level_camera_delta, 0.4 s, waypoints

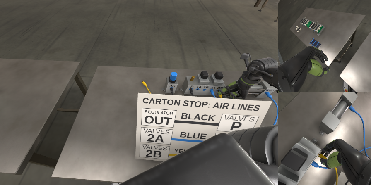R 448 527 399, -57 82 10, 82 57 0, 9, tips 15 34 124, 24 58 125, 5 58 125, -10 43 56, -22 41 51. L -411 238 119, 27 96 -4, 86 -26 -44, 20, tips 15 -30 125, 24 -64 125, 6 -64 125, -10 -40 66, -21 -39 60. Base. Head -23 52. Camera 582, 0 79 62, 100 0 0

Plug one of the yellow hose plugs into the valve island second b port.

R499499510500500500491t501520493i498490496m500490495r500500500l500500500 L500500499500500500499t500500500i500499500m500499500r500500500l501500500 B500500500
